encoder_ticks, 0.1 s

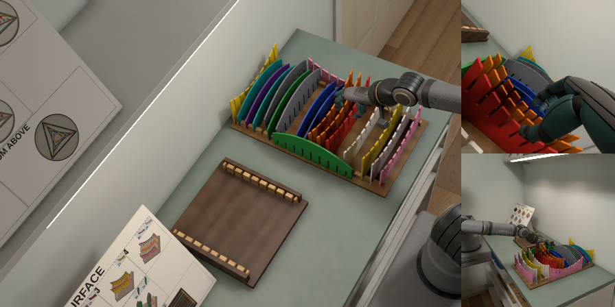R joints 110 73 81 113 -76 25 -1, 454 -270 123, 23 0 -97, 97 0 23, 35, tips 13 16 105, 18 63 106, 3 63 105. Torso joints 579. Base. Camera 10 623 1453, 40 -40 -83, -83 -55 -14
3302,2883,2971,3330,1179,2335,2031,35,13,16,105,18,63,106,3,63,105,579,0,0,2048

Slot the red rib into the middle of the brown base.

3297,2877,2952,3339,1157,2307,2053,16,13,26,105,18,52,106,3,52,105,579,0,0,2048
